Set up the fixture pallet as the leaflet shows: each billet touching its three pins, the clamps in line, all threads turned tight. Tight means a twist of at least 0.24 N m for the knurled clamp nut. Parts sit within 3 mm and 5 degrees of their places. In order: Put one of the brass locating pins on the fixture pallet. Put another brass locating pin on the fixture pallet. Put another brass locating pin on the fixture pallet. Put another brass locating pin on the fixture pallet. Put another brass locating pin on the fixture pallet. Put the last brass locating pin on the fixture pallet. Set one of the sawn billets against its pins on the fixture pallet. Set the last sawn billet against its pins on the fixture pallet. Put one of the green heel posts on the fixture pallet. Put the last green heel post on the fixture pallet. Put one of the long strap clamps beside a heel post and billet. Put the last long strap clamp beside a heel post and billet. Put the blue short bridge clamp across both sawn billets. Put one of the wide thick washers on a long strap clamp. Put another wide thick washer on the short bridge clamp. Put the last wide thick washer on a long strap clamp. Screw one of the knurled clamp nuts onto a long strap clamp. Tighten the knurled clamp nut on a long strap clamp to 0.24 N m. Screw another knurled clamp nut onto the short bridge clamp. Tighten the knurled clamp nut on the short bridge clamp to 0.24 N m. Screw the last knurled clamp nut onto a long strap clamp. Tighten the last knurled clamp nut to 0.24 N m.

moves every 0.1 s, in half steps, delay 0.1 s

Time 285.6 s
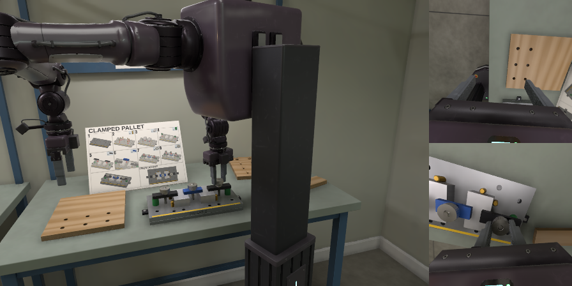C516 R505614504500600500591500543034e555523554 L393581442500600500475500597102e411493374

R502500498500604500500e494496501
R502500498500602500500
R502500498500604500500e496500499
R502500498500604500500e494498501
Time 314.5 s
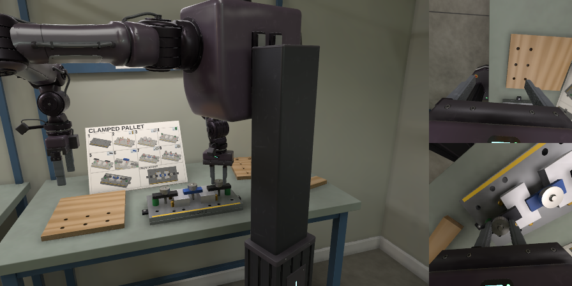C516 R505616504500600500408500539034e541507557 L393581442500600500475500597102e411493374

R502500500500602500500
R502500500500604500500
R502500500500604500500
R502500500500604500500
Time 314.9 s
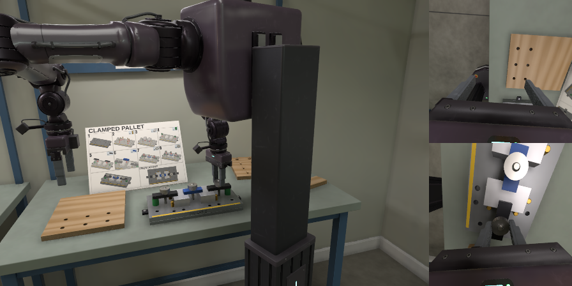C516 R505616504500600500462500593034e546514557 L393581442500600500475500597102e411493374

R502498500500604500500
R502498500500604500500
R502498500500602500500
R502498502500602500500e513516495
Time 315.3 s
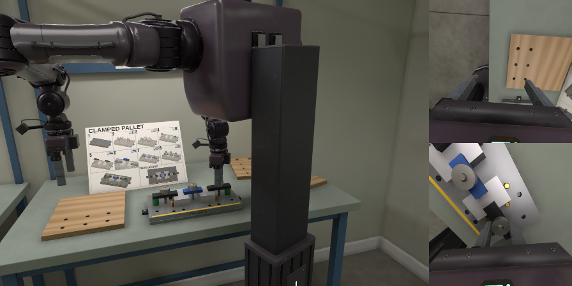C516 R505616504500600500539500592034e551520555 L393581442500600500475500597102e411493374

R502498502500604500500
R502498502500604500500
R502498502500604500500
R502500502500604500500
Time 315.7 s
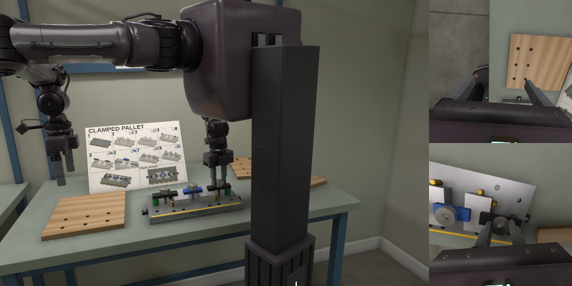C516 R505616504500600500593500537034e555524554 L393581442500600500475500597102e411493374

R502500502500604500500e505510495
R502500502500606500500e496496501
R502500502500606500500
R502500500500608500500e498500500
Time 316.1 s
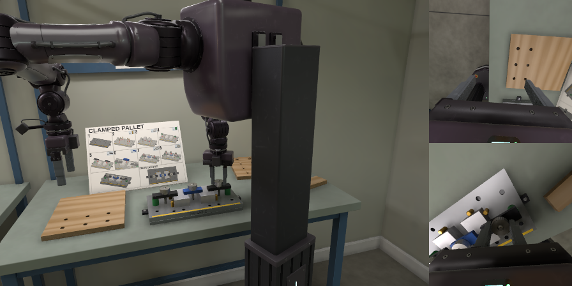C516 R505616504500600500592500461036e556525553 L393581442500600500475500597102e410493374

R502500500500608500500e497496503
R502500500500606500500e500500500
R502498500500600500500e497496503
R504498501500562500500
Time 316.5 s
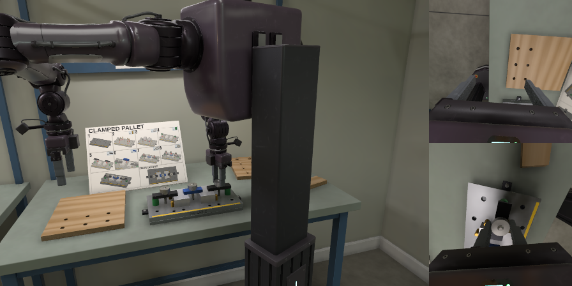C516 R505616504500600500537500407035e555525554 L393581442500600500475500597102e410493374

R502498500500522500500
hold
hold
R502500500500536500500
